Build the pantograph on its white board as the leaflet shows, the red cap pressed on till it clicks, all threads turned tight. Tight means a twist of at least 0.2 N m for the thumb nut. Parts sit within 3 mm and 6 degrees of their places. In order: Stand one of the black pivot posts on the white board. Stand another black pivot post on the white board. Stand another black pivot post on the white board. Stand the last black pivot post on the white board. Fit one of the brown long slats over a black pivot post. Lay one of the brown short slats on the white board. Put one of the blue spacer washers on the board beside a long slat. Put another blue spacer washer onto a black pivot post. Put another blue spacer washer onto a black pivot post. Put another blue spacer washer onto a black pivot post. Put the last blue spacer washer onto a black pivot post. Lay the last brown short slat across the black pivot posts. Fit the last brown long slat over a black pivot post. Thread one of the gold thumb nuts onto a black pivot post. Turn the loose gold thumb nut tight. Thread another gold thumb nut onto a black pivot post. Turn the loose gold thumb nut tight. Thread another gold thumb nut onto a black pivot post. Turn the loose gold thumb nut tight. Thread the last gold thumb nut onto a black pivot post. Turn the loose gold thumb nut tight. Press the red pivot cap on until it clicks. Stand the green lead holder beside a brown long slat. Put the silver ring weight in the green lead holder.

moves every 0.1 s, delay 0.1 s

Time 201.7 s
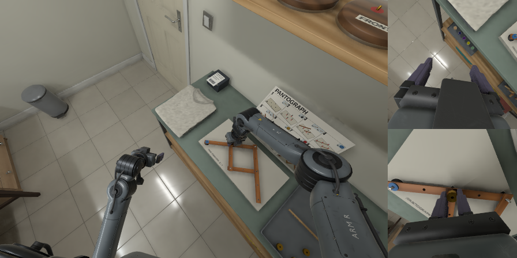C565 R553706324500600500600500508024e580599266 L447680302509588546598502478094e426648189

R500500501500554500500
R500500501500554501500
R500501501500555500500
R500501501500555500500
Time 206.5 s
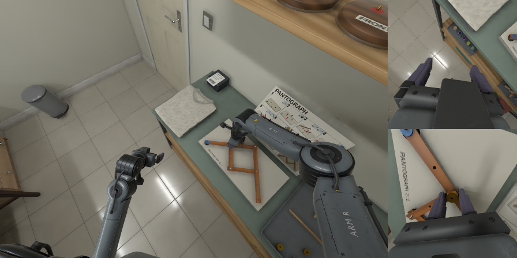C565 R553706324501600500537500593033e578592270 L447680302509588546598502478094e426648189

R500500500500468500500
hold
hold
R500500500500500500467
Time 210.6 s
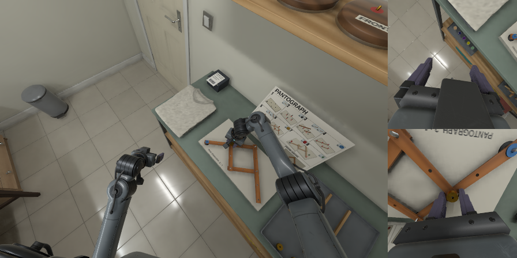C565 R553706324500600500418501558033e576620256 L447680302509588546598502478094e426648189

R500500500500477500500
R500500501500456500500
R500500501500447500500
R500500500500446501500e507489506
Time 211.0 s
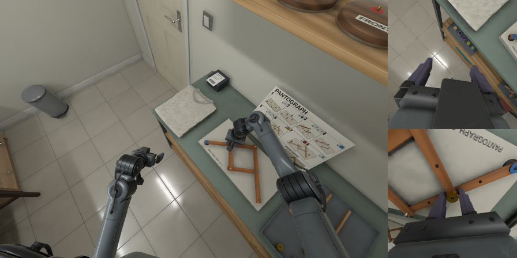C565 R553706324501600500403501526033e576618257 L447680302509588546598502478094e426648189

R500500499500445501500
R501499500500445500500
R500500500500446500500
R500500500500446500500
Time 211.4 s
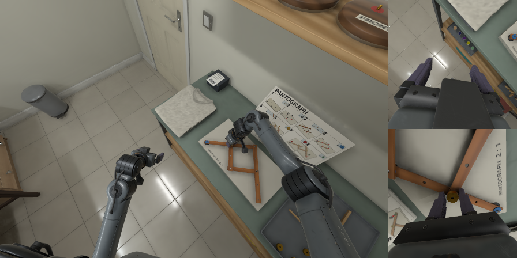C565 R553706324500600500416500446033e579614259 L447679302509588546598502478094e426648189

R500500500500446500500
R500499500500446500500
R500500500500445500500
R500500500500445500500
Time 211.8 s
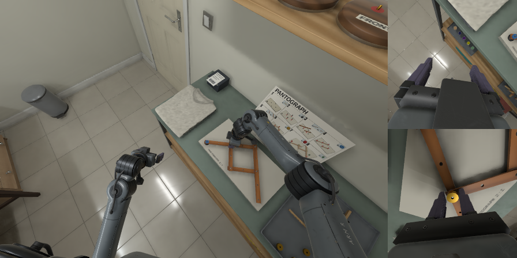C565 R553706324500600500483500401033e580610261 L447679302509588546598502478094e426648189

R500500500500446500500
R500500500500446500500
R500499500501446500500
R500500500500446500500
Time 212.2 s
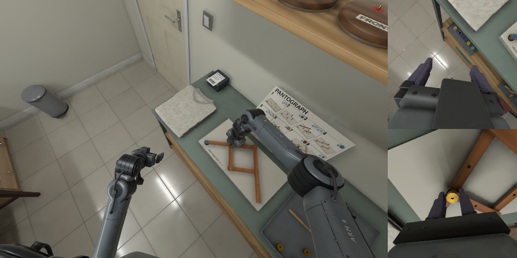C565 R553706324500600500562500422033e580606263 L447679302509588546598502478094e426648189

R501500500500446500500e499486507
R499500501500445500500
R500500500500445500500
R500500500500446500500
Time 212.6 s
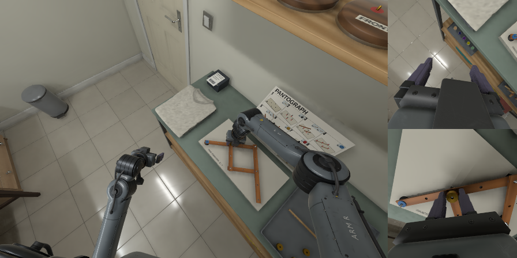C565 R553706324500600500600500494033e580600266 L447680302509588546598502478094e426648189

R500499500500446500500
R499499500500445500500
R500500500500446500500
R500500500500446500500
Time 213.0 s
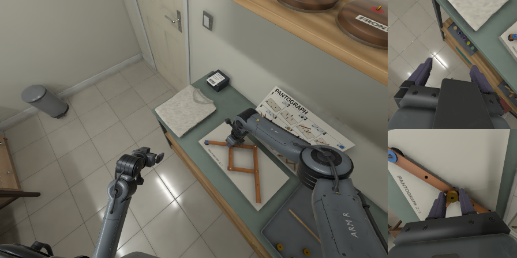C565 R553706324500600500571500570033e579595268 L447680302509588546598502478094e426648189

R500500500500446500500
R500500500500449500500
R500500500500469500500
R500500500500490500500
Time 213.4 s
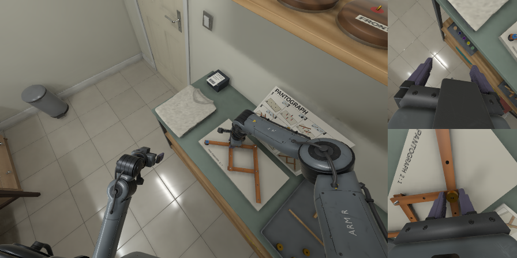C565 R553706324500600500498500600033e577589271 L447680302509588546598502478094e426648189

hold
R500500500500500500467
hold
hold
hold
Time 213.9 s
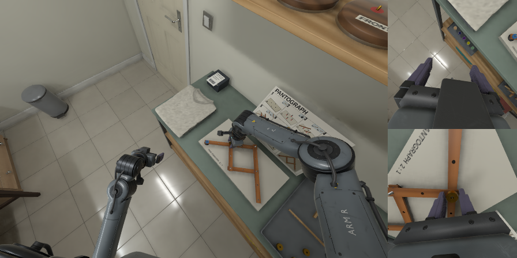C565 R553706324500600500489500599033e577589271 L447680302509588546598502478094e426648189

hold
hold
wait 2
R500500500500522500500
R500500500500543500500
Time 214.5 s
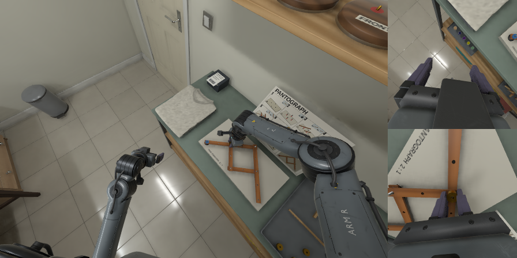C565 R553706324500600500489500599024e577589271 L447680302509588546598502478094e426648189

R500500500500550501500
R500500500500551501500
R500500500500551500500
R500500500500551500500
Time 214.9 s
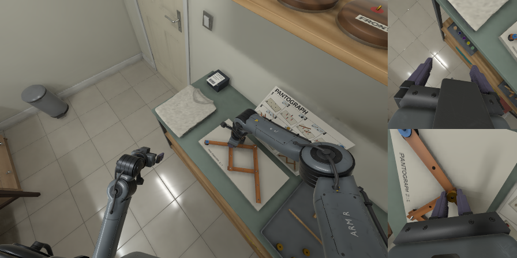C565 R553706324500600500557500582024e579594269 L447680302509588546598502478094e426648189

R500500500500551500500
R500500501500551500500
R500500501500551500500
R500500501500550500500
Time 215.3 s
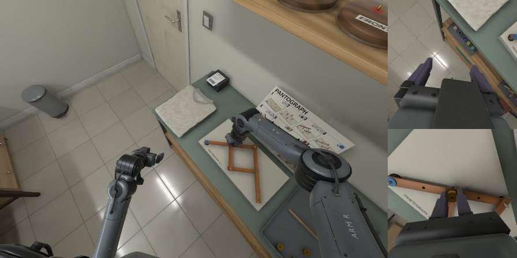C565 R553706324500600500598500518024e580599267 L447680302509588546598502478094e426648189

R500500501501550500500
R500500501501551500500
R500500501500551500500
R500500501500551500500
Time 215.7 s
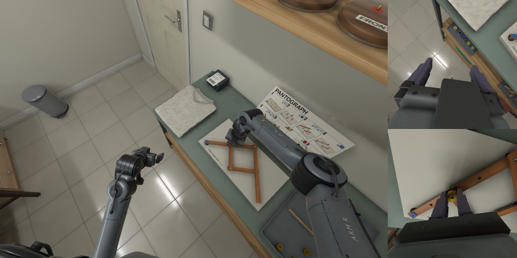C565 R553706324500600500583500444024e580604264 L447680302509588546598502478094e426648189

R500500501500551500500
R501500501501551500500
R501500501501551500500
R501500500500551500500
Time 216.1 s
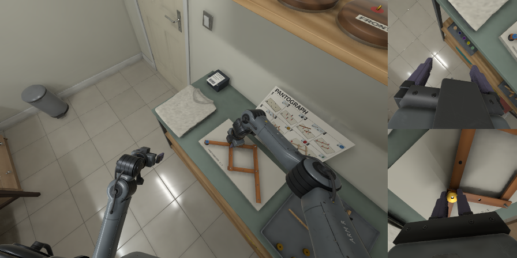C565 R553706324500600500519500402024e580609262 L447680302509588546598502478094e426648189

R501500500500551500500
R500500500500551500500
R500500500500551500500
R500500500500551500500e499505497
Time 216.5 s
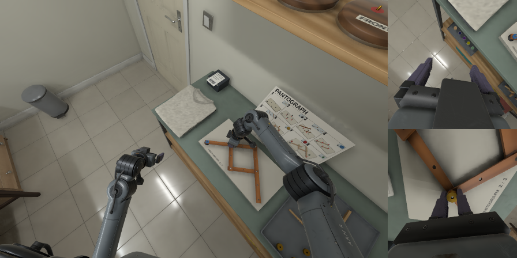C565 R553706324500600500444500417024e579613260 L447680302509588546598502478094e426648189

R501500500500551500500
R501500500500549500500
R500500500500542500500
R500501500500531500500
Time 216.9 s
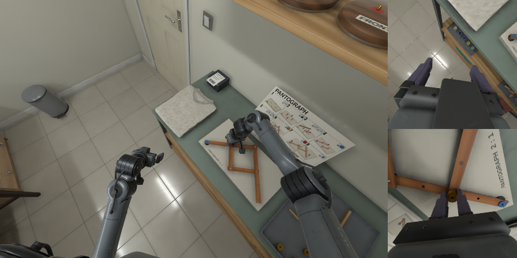C565 R553706324500600500402500478024e578616258 L447680302509588546598502478094e426648189

R500501500500517500500
R500500500500507500500
hold
hold
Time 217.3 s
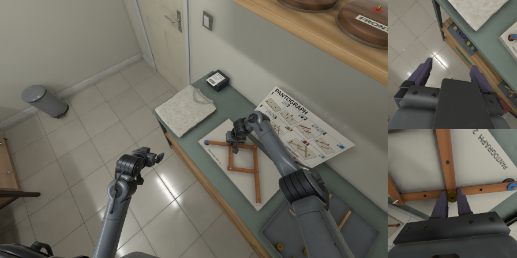C565 R553706324500600500400500506025e578617257 L447680302509588546598502478094e426648189

R500500500500519500500
R500500500500533500500
R500500500500524500500
R500500500500510500500
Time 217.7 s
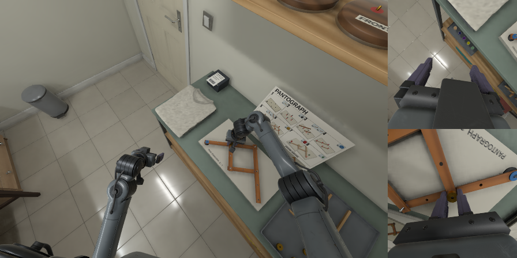C565 R553706324500600500405500530025e577618256 L447680302509588546598502478094e426648189

hold
hold
R500500500500501500510
R500500500500501500509
hold
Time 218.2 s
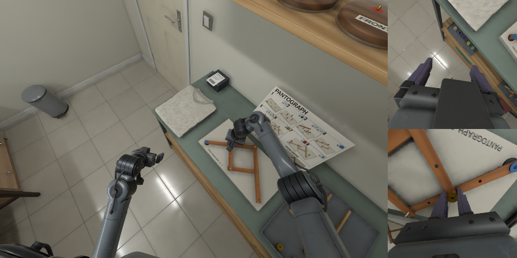C565 R553706324500600500407500538025e577619256 L447680302509588546598502478094e426648189

hold
hold
hold
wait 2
R500490500500494500500
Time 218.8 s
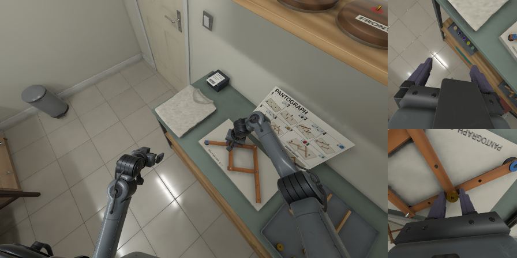C565 R553706324500600500408500538035e577619256 L447680302509588546598502478094e426648189

R501480499500489500500
R507474491500486500500e522491497
R514474479500484500500e540482494
R521482465499483500500e550481484
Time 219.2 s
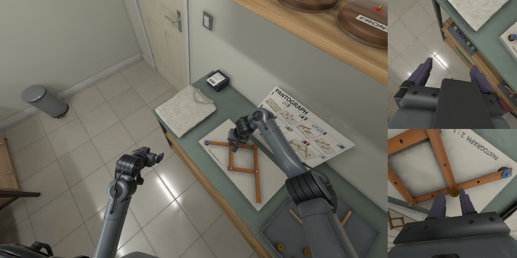C565 R555697321500600501402500522035e582617256 L447680302509588546598502478094e426648189

R525492456499483500500e550485476
R525498453499483500500e548483472
R525500453499483500500e545478472
R526500454499483501500e542474472
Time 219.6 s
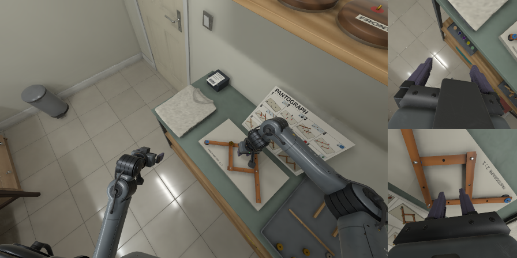C565 R565694303501600501400501496035e603609246 L447679302509588546598502478094e427648189

R526501454499483501500e538473471
R526501453499483500500e533478467
R526500454499483500500
R525500454499483501500
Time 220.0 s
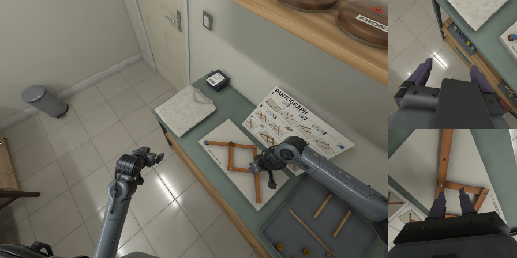C565 R577694282501600500405501470035e620598233 L447679302509588546598502478094e427648189

R526501455500484501500
R526500455500484500500
R526500455500483500500
R525500455500483500500
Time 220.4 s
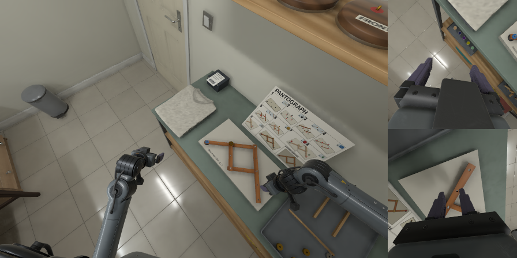C565 R588694262500600500415500447035e630593214 L447680302509588546598502478094e427648189

R526500455500484500500
R526500455500483500500
R526500455500483500500
R525500455500483500500
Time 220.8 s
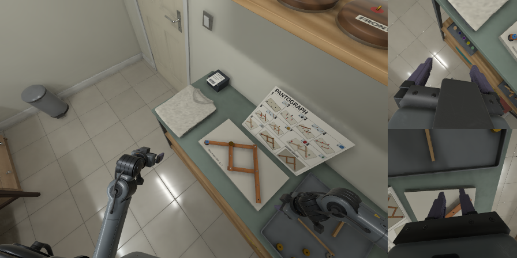C565 R600694242500600500432500427035e635584194 L447680302509588546598502478094e427648189

R525500455500483500500
R526500455500483500500
R526500455500483500500
R526500455500483500500
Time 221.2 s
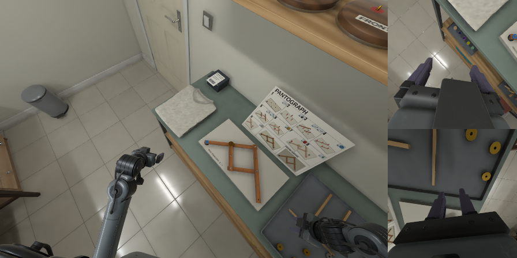C565 R611694222500600500453500412035e635573176 L447680302509588546598502478094e427648189

R526501456500484500500
R524503458500484500500
R521505462500483500500
R517509470500484500500
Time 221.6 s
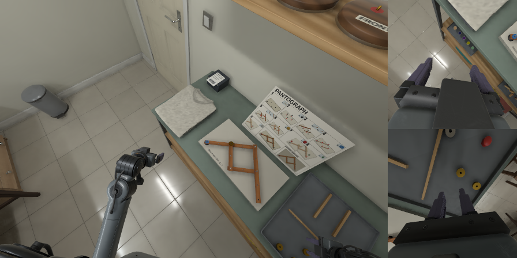C565 R622695203500600500476500403035e632562166 L447680302509588546598502478094e427648189

R512512480500486500500
R506511490500491500500
R502508496500495500500
hold
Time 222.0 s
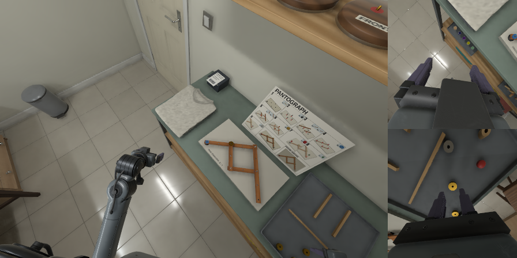C565 R627699196500600500494500400035e632560165 L447680302509588546598502478094e426648189

hold
hold
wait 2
R500514500
R500527501
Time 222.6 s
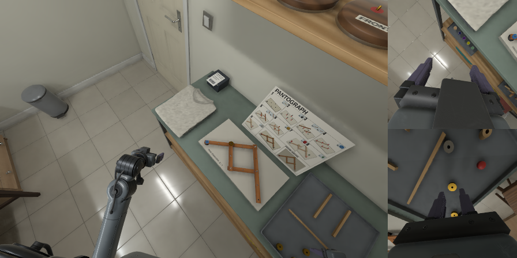C565 R627700195500600500495500400035e632561165 L447680302509588546598502478094e426648189

R499527501
R500522500
R500516499
R500510500
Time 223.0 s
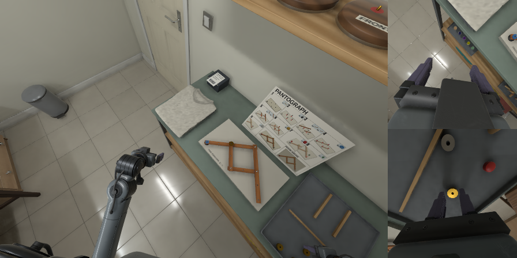C565 R627711195500600500495500400035e634570171 L447680302509588546598502478094e426648189

R500505501
R500502500
hold
hold
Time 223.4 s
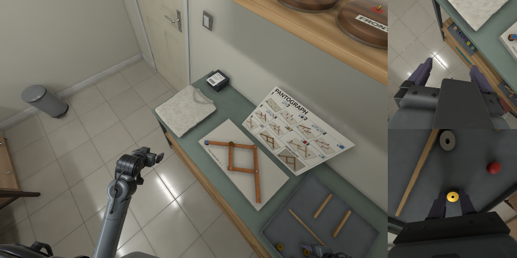C565 R627714196500600500495500400035e634572173 L447680302509588546598502478094e426648189

R500500500500500500466
hold
hold
hold
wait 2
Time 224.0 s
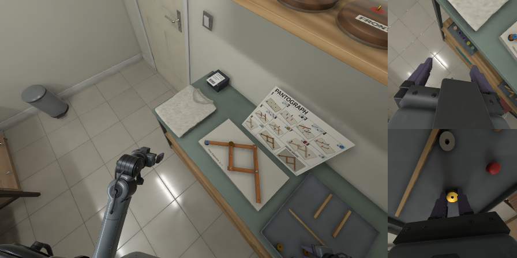C565 R627714196500600500495500400026e634572173 L447680302509588546598502478094e426648189

hold
hold
R500490500
R500479500500498500500
R500468502500492500500e495476482
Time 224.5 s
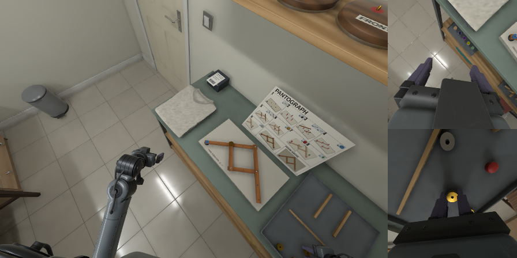C565 R627711196500600500495500400026e634571172 L447680302509588546598502478094e426648189

R498462506500485500500e492474478
R493467520500482500500
R489476535500481500500
R486487546500481500500
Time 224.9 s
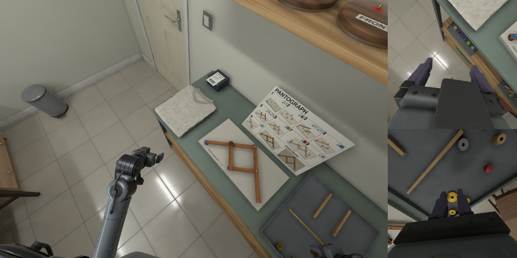C565 R625696202500600500518500402026e632561165 L447680302509588546598502478094e426648189

R485495549500482500500
R485499549500482500500
R485500549500481500500
R485500549500482500500
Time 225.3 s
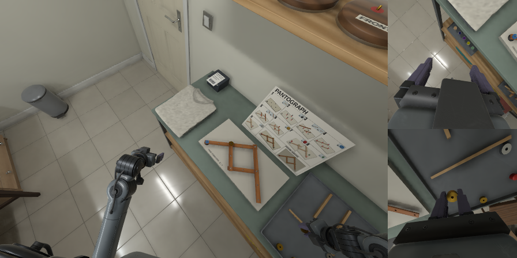C565 R618694223500600500545500411026e634568172 L447679302509588546598502478094e426648189

R485500549500482500500
R485500548500482500500
R485500548500482500500
R485500549500481500500e497520542
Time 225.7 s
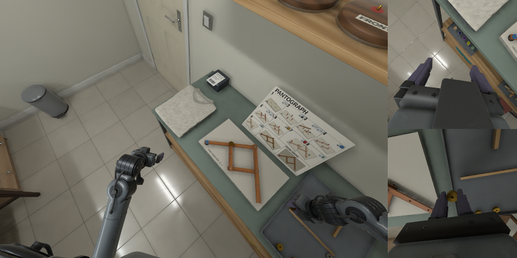C565 R612694244500600500568500427026e636580187 L447679302509588546598502478094e426648189

R485500549500481500500e494518545
R486499549500482499500e491518544
R485500548500482499500
R485500549500482500500
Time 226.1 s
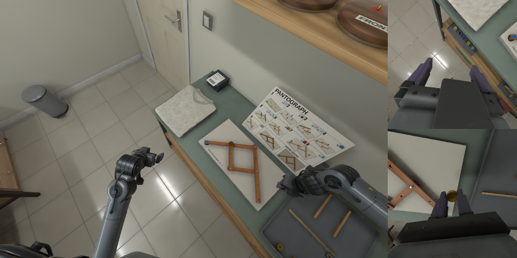C565 R605694266500600500586500449026e633589205 L447680302509588546598502478094e426648189

R485500549500482500500
R485499549500481500500
R485500548500481500500
R485500548501482500500
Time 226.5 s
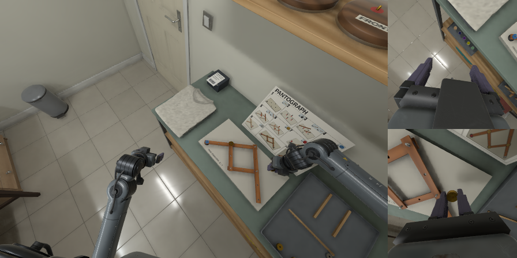C565 R598694288500600500597500476026e626594225 L447680302508588546598502478094e426648189

R485500548501482500500
R486499546500482499500
R487499542500482499500
R489500534501483500500
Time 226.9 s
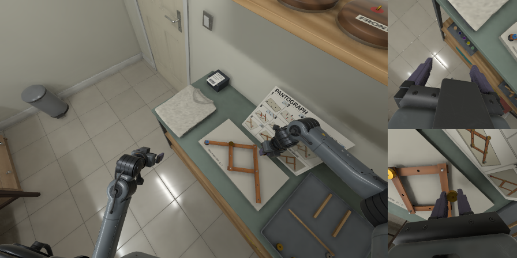C565 R592694308500600500600500504026e614596243 L447680302508588546598502478094e426648189

R493500526501485500500
R496500516500490500500
R497501510500494500500
hold
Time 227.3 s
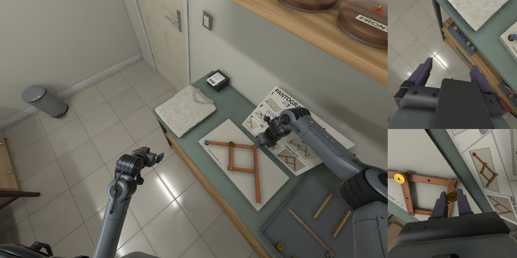C565 R589694318500600500597500523026e605595253 L447680302509588546598502478094e426648189

R500500501
hold
hold
hold
hold
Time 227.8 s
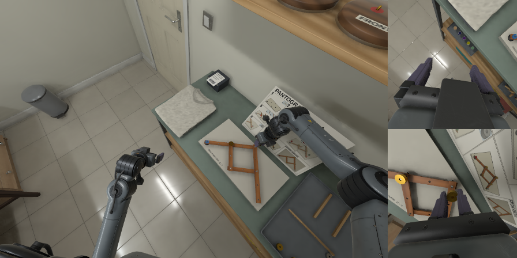C565 R588694319500600500597500524026e604595254 L447680302509588546598502478094e426648189

hold
R500505501500492500500
R499511502500484500500
R498516501500481500500
R499517500500481500500
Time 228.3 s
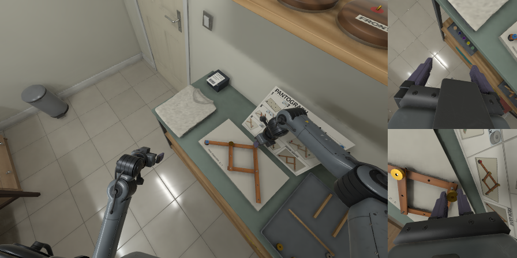C565 R588697320500600500592500539026e602596255 L447680302509588546598502478094e426648189

R500514500500481500500
R500509501500481500500
R501506500500482500500
R500505500501482500500
